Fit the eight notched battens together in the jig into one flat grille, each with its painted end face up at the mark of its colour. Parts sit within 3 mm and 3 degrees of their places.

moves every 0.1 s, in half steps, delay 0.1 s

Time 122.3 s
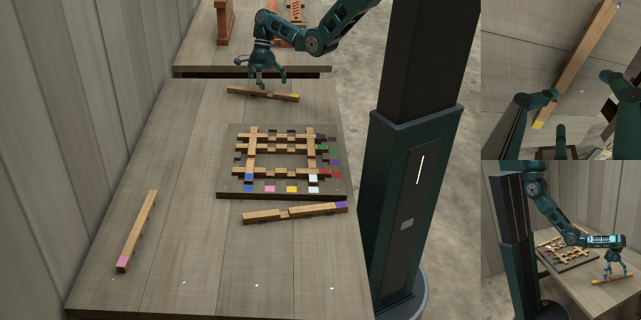C536 R516711658506599516536483592094t500486653i566538653m434538653e561651614

R488504492502496501500
R492514494
R497524496
R500534500
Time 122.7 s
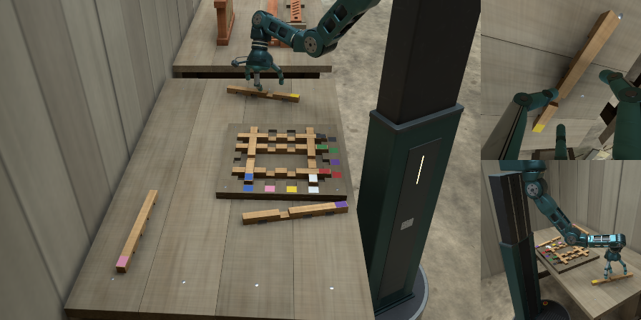C536 R514712656506598517533482593094t500486653i566538653m434538653e560651613

R500538500
R500534500
R500524500
hold
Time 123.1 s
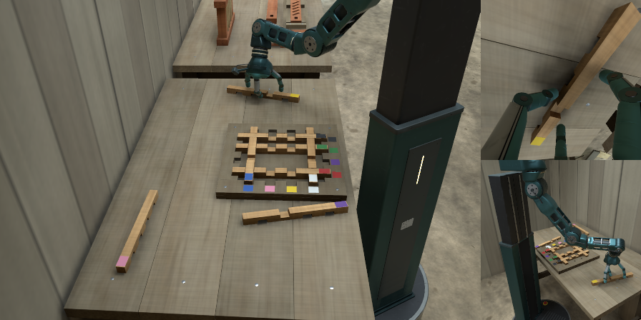C536 R514719656506598517533482593094t500486653i566538653m434538653e559650613

R502502501500500500500
hold
Rt500499500
Ri496498501m504498501
Rt500501500i491495502m509495502
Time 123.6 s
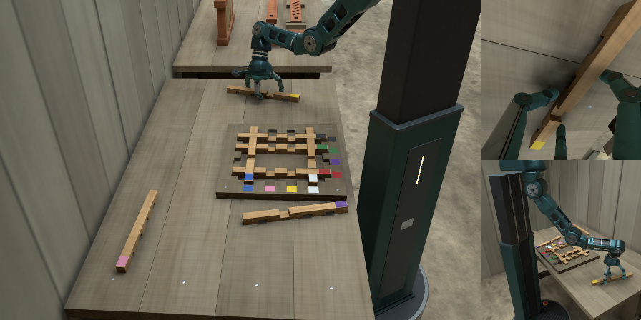C536 R514721656506598517533482593094t500486652i566538653m434538653e559650614

Rt500512495i491495502m509495502
Rt500512494i491495502m509495502
Ri491495501m509495501
Ri491495501m509495501
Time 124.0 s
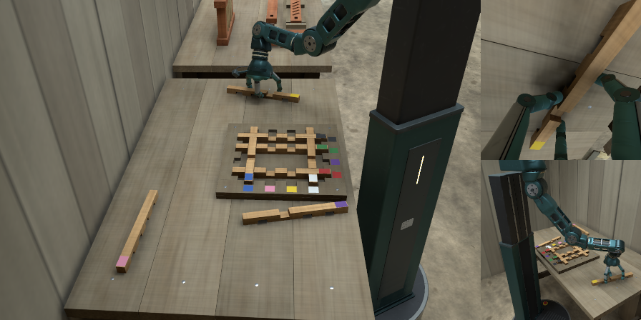C536 R514721656506598517533482593074t500495649i557533655m443533655e559650614

Ri491495501m509495501
Ri491495501m509495501
Ri491495501m509495501
Ri491495500m509495500
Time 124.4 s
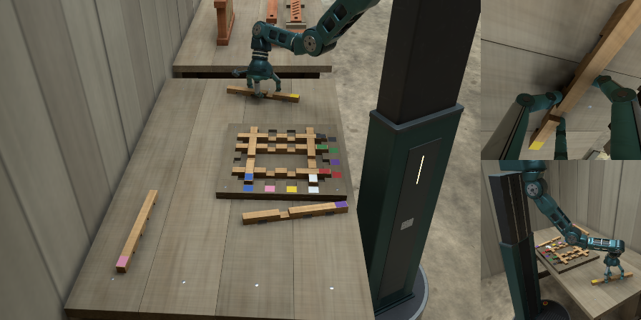C536 R514721656506598517533482593067t500494649i552530655m449530656e559650614

Ri491495500m509495500
hold
hold
R500490500
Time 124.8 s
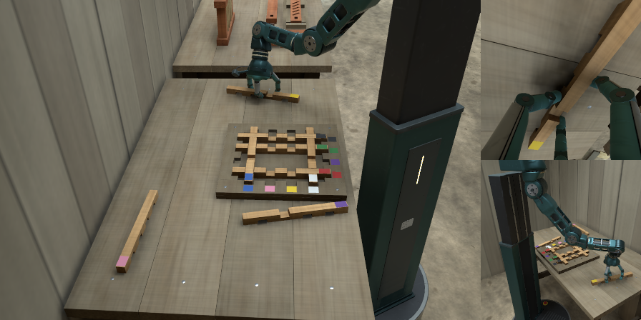C536 R514721656506598517533482593063t500493649i549528656m451528656e559650614

R500476500
R498458499
R494444499500496500500
R472436509501488503500
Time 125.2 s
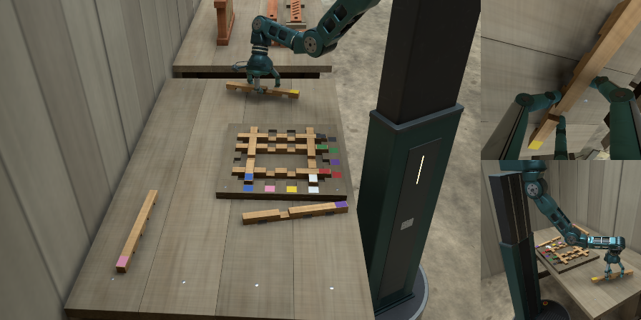C536 R514714656506598517533482593063t500492650i548528656m452528656e559651613

R448436517505480504500
R429454510506466505500
R419472497506452505500
R417484483509438504500
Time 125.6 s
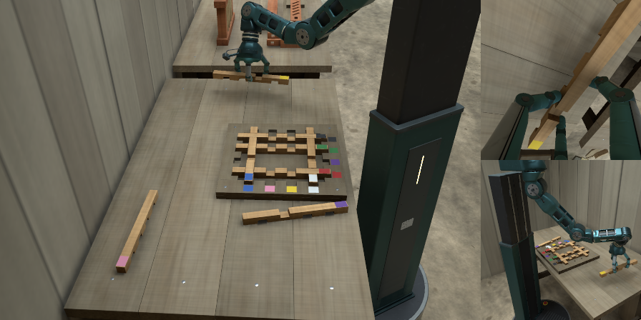C536 R501703658498598520514480597063t500492650i548528656m452528656e553645616

R419490470513428506500
R425496457514424507500
R433498450516424508500
R442502441517422510500
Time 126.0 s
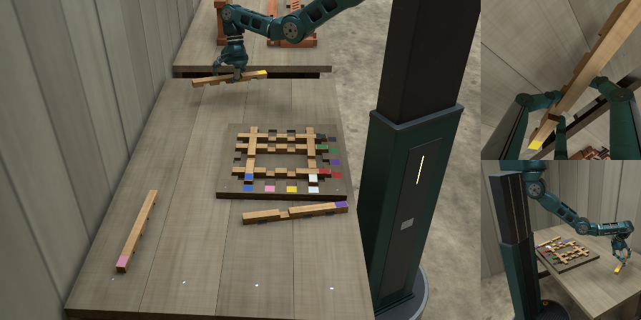C536 R484701651482595524464470588062t500492650i548528656m452528656e542638614

R451506435522422510500
R464506427526420510500
R475502422526420510500
R486494418529422509500
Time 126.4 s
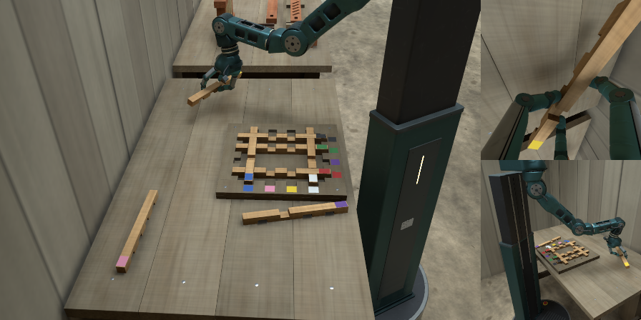C536 R474702636460589523425454547062t500492650i548528656m452528656e541644603

R493482417531422510500
R503472415530422508500
R510466414531424504500
R520466412531426499500
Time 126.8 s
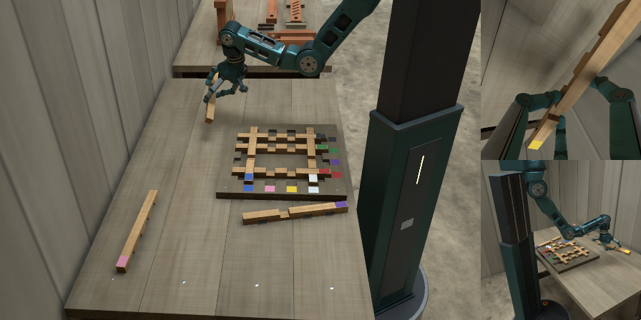C536 R473697618444582513417445487062t500492650i548528656m452528656e550655589

R528468414530426497500
R535474417528426491500
R542480418527428486500
R544490421524428483500
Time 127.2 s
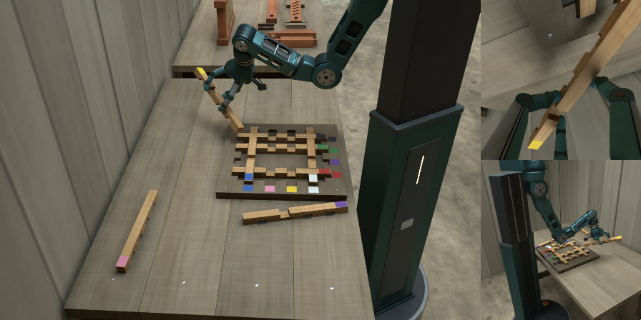C536 R479691599444583500438458434062t500492650i548528656m452528656e560661580

R550498424523428480500
R554506428521428479500
R557512432520428481500
R557516436518428480500
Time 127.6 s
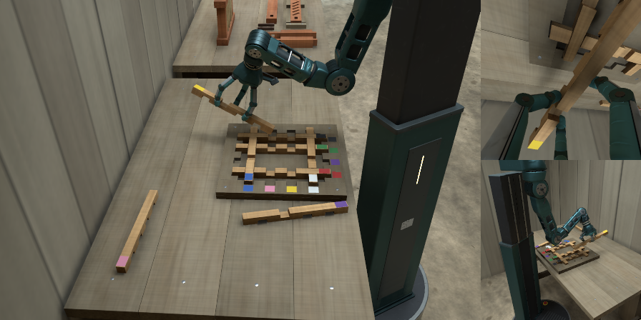C536 R491691582460591488478478405062t500492650i548528656m452528656e568664574

R557520441517426479500
R557522445516426481500
R558522448515426483500
R557522450512426484500
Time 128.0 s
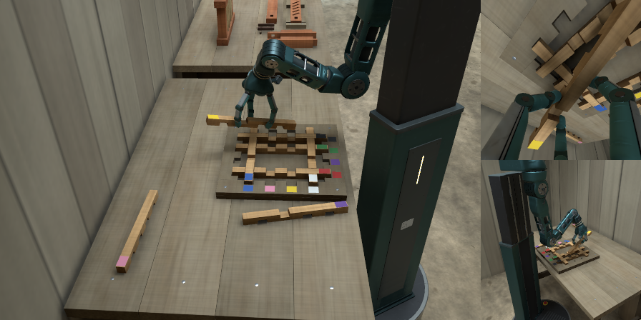C536 R505696569482597485531491405062t500492650i548528656m452528656e578666572

R556520453510426483500
R556518458510426485500
R554518462508426488500
R550516464507426490500
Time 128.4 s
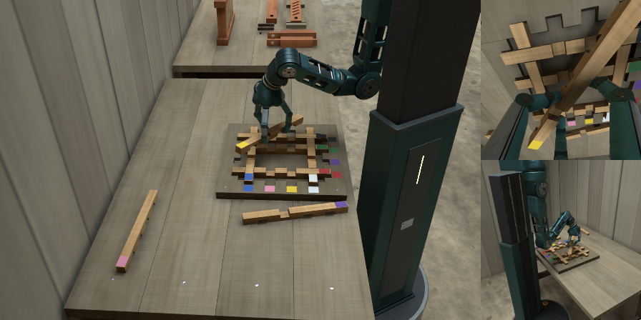C536 R517700559501599489576492436062t500492650i548528656m452528656e587667573

R547514467504430491500
R541512475503440493500
R533514482503452495500
R523518489500468496500
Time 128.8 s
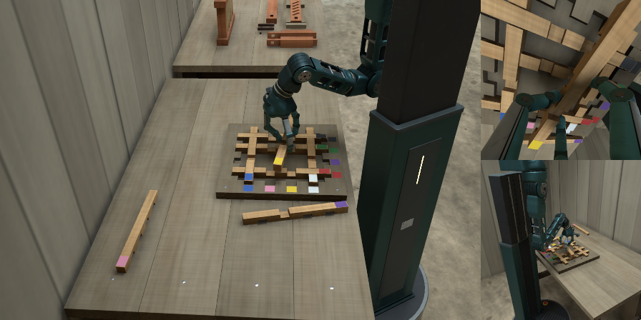C536 R527704553511599497597489479062t500492650i548528656m452528656e594667575

R514518493500482496500
R508512497499492497500
hold
hold
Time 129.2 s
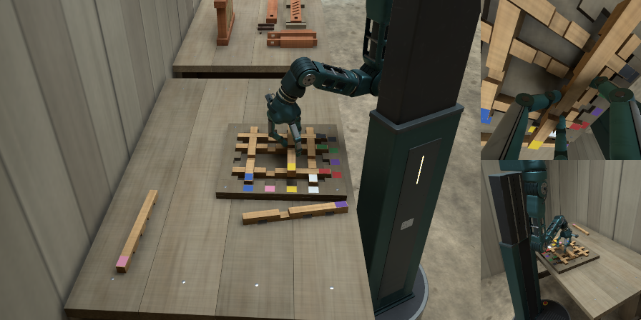C536 R530707552514599499599486491062t500492650i548528656m452528656e597667577

R500498500500500500500
R500500500
R500508500
R500518500501500503500
R502526501
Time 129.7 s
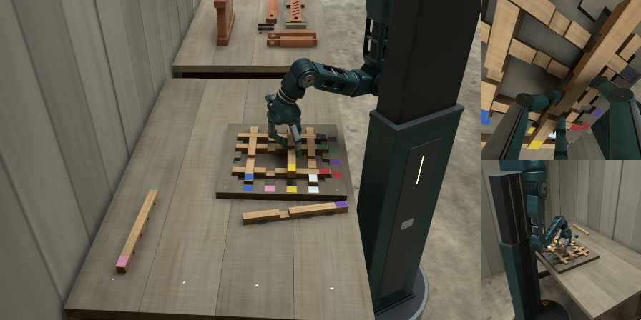C536 R530708552513599499599487491062t500492650i548528656m452528656e598667577

R502530501
R500528500
R500524500
R500520500
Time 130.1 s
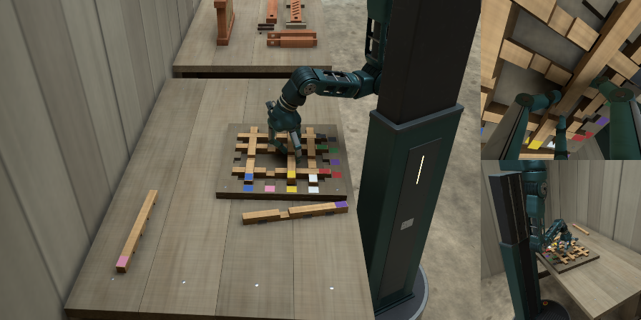C536 R530714552513599499599487491062t500492650i549528655m452527656e600667578

R501518498i493496500
R501514498500500500500
hold
Ri493496500
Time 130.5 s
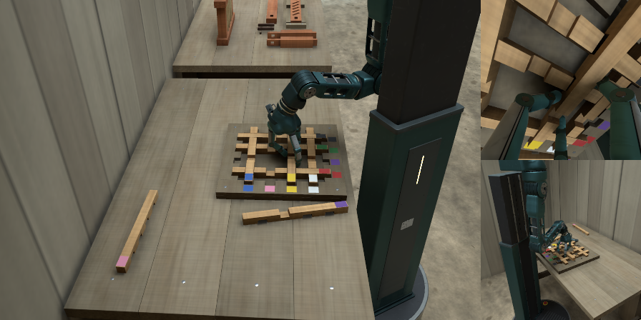C536 R530716552512599500599488492062t500492649i549528655m453527656e600667578

hold
Rt500497500i507504500m492504500
Rt500496500i509505499m491505499
R500504500t500495500i509505499m491505499
Rt500498500i508504499m492505499
Rt500499502i507504499m492505499
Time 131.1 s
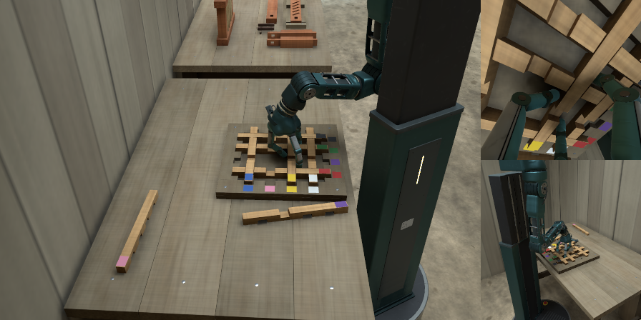C536 R530717552513599499599487492078t500488649i557533655m444532655e600667578

Ri507504498m492505498
Rt500499502i506503498m493504498
hold
Rt500499501
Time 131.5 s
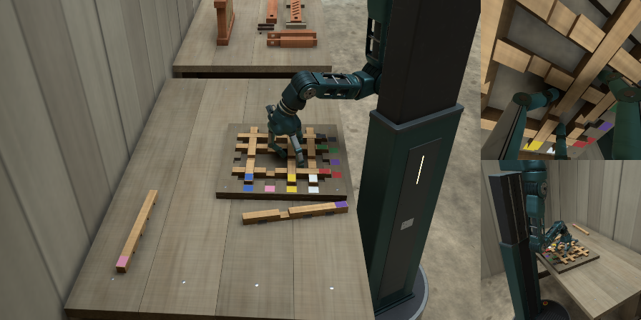C536 R530717552512599499599488492092t500487652i565538653m435538653e600667578

hold
hold
R500492500
R500482500
R500466500
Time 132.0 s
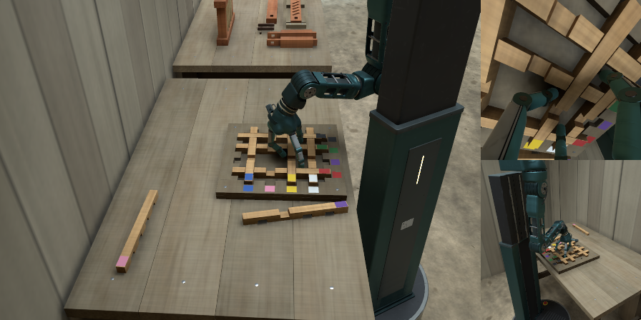C536 R530716552512599499599488492094t500486652i566538653m434538653e600667578

R500452500
R500446500
R500450500
R500462500
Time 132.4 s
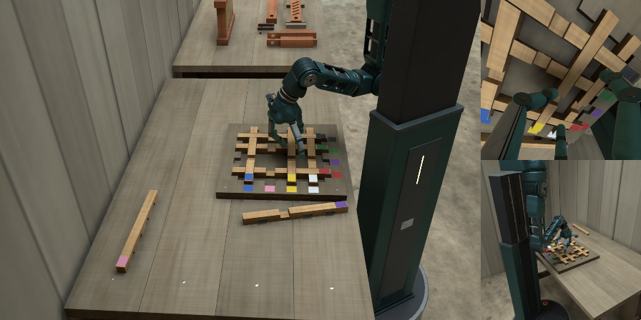C536 R530705552512599499599488492095t500486652i566538653m434538653e598667577

R500476500
R500488500
hold
hold
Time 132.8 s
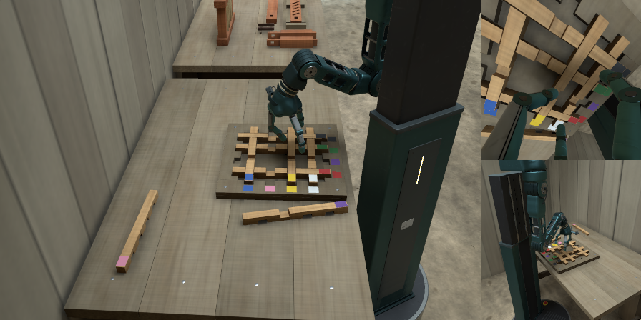C536 R530701552512599499599488492095t500486652i566538653m434538653e596667576

hold
B497500503
B490500512
B480500522
B470499530
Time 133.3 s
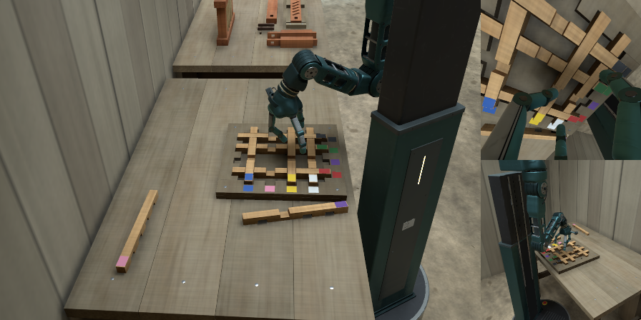C536 R531701550513599499599487494095t500486652i566538653m434538653e596667575

B461499538
R504500493 B452499547
B446498556
B442498565
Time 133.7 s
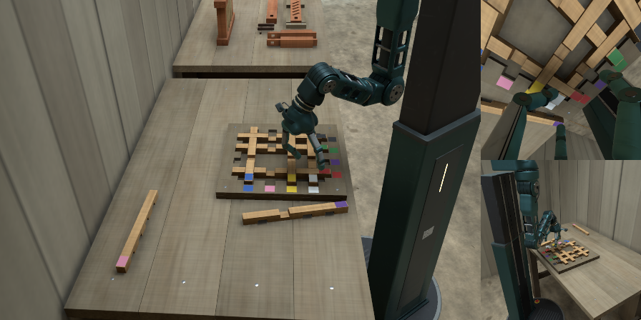C536 R541701526513599501599487507095t500486652i566538653m434538653e602667560

B439497570
R501498498 B437497573
B438497573
B441497570
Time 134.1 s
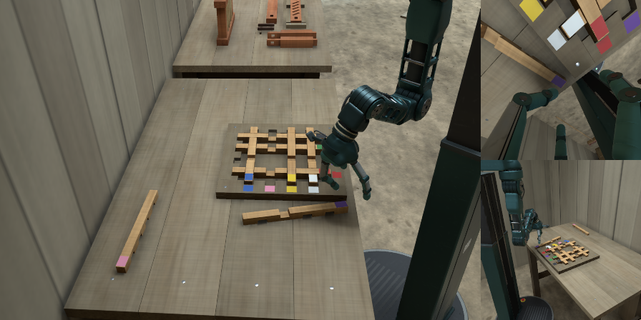C536 R564701490512599504595487529095t500486652i566538653m434538653e616667537

B444497568
B450498561
B457498552
R498500504 B465499543
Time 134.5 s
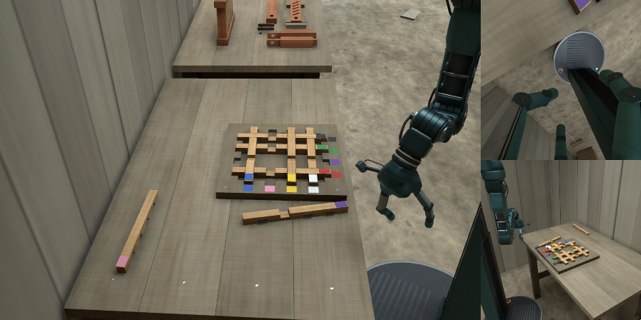C536 R592701463511599507587488547095t500486652i566538653m434538653e633667519

B474500531
B485500519
R495500504
hold
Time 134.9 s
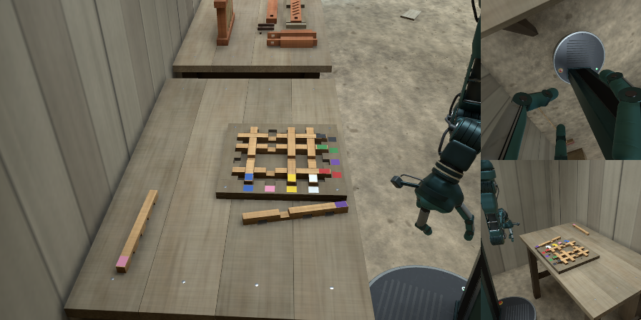C536 R607701452510599508582488556095t500486652i566538653m434538653e642667512

hold
hold
R502500499
hold
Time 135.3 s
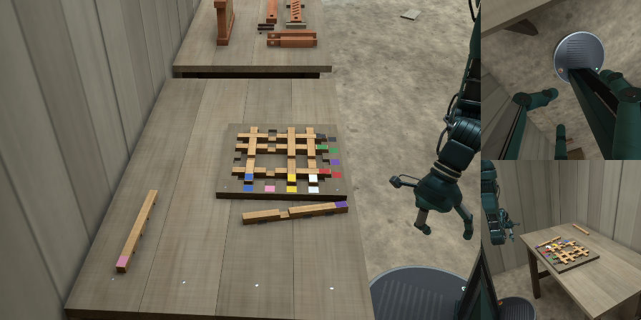C536 R606701453510599507582487556095t500486652i566538653m434538653e642667512

hold
hold
R496500502
R491502500500506500500
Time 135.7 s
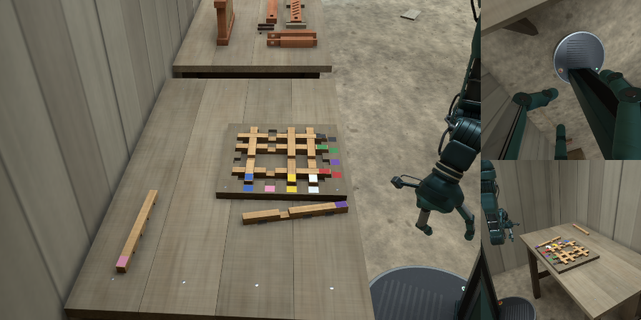C536 R606701452510599507582488556095t500486652i566538653m434538653e642667512

R481502498500516500500
R461504496498530501500
R439506498499546503500
R417510506501560502500
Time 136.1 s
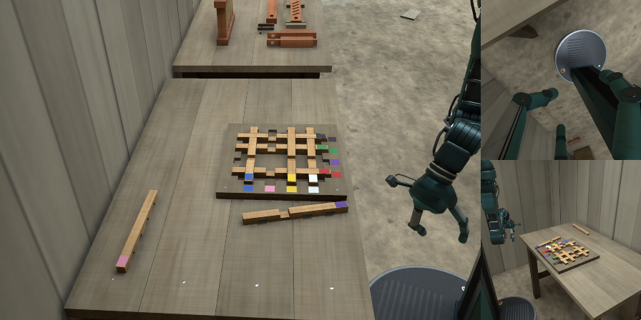C536 R602701452511599505588488546095t500486652i566538653m434538653e641667510

R399512512499572503500
R389512521500580504500
R386510534502582504500
R384506545502582504500
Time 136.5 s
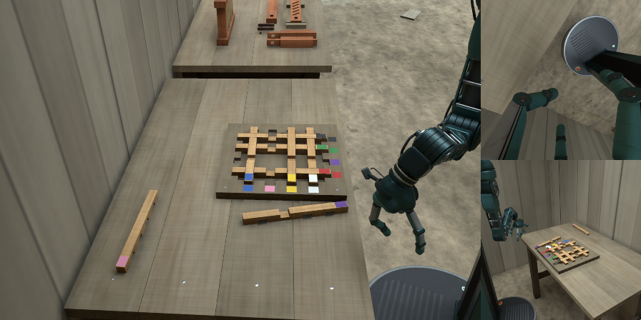C536 R581704454511599499599489495095t500486652i566538653m434538653e633666501

R385504556503582505500
R386502567503582505500
R391500578504582503500
R396500589504580503500
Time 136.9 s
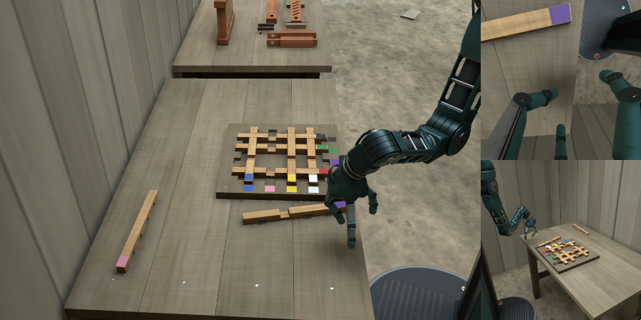C536 R556705466507600494578491438095t500486652i566538653m434538653e618663494

R405502593504576503500
R422510588504566503500
R440518575504552503500
R462522551503536501500
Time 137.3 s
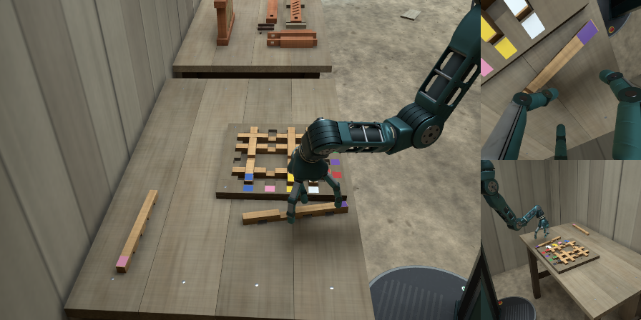C536 R535706485503600494533493406095t500486652i566538653m434538653e601656494

R479522530503522501500
R492514515
hold
hold
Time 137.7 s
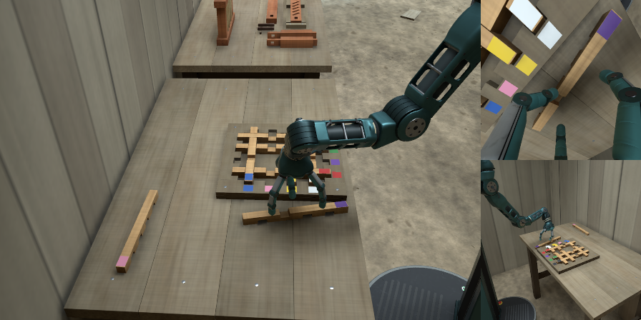C536 R529710493501600495514495401095t500486652i566538653m434538653e595653496

R499498498500500500500
hold
R500500500
hold
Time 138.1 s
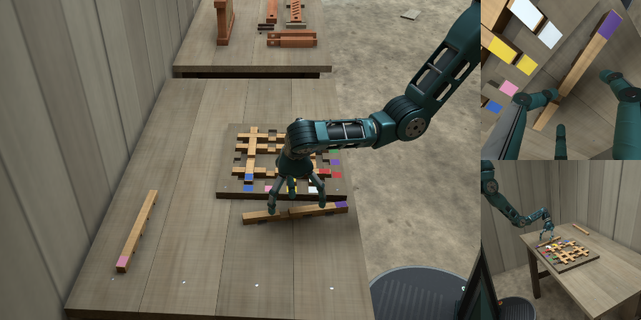C536 R529710493501600495514495401095t500486652i566538653m434538653e594653496

R504502503500502500500
R505504506
R504512505500502500500
R501522502
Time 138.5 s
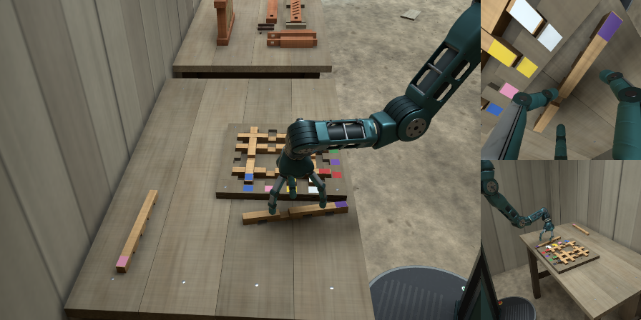C536 R530711494501600495513495401095t500486652i566538653m434538653e595653496

R500534500
R500538500
R500532500
R500522500
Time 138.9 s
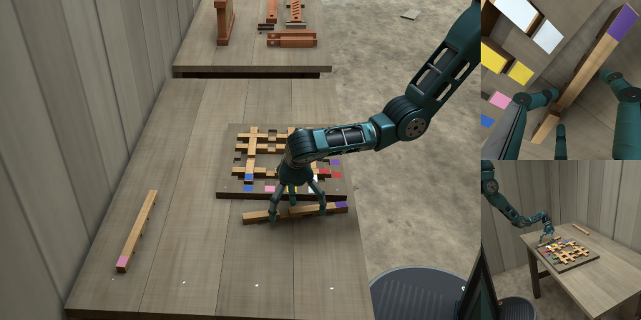C536 R530718494501600495513495401095t500486652i566538653m434538653e595653496

hold
R500502500
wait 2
Rt500511495i491495502m507496502
Rm509495502
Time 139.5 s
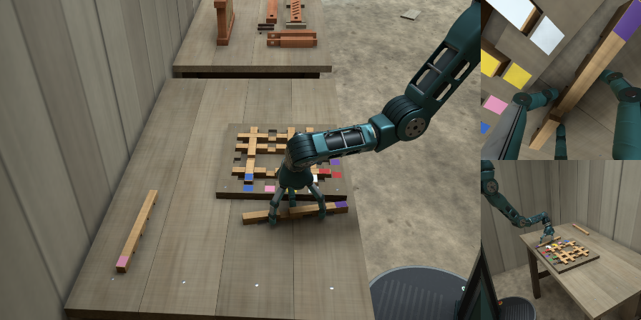C536 R530720494501600495513495401095t500486652i566538653m434538653e595653496

Rt500510495i491495502m509495502
Rt500509496i491495501m509495501
Rt500507498i491495501m509495501
Ri491495501m509495501
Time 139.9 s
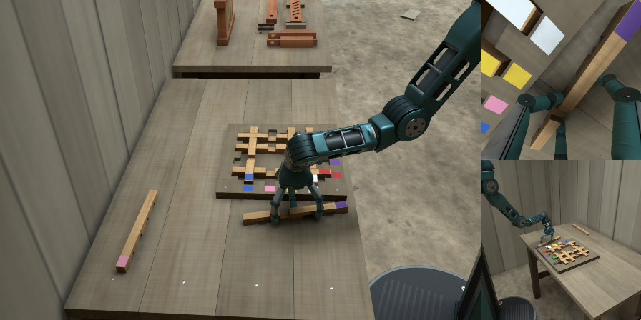C536 R530720494501600495513495401074t500496648i557533654m442534655e595653496

Ri491495501m509495501
Rm509495501
hold
Rt500507496i493496500m507496500
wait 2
R500490500
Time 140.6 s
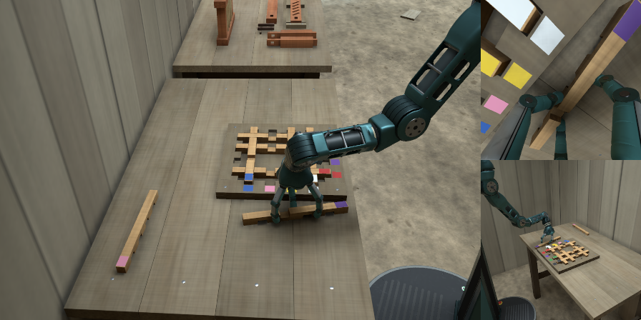C536 R530720494501600495513495401070t500496649i555532655m445532655e595653496

R501476502
R499458503
R497444508500502500500
R493436523500504500500
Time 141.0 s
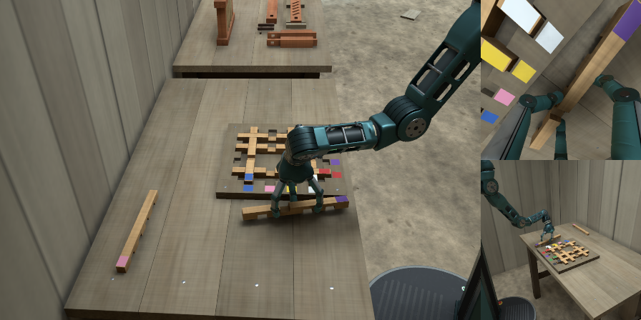C536 R530714494501600495513495401070t500496650i554531655m445532655e595653497

R487440544500504500500
R483462568498508501500
R478486590498510501500
R480498609500512500500
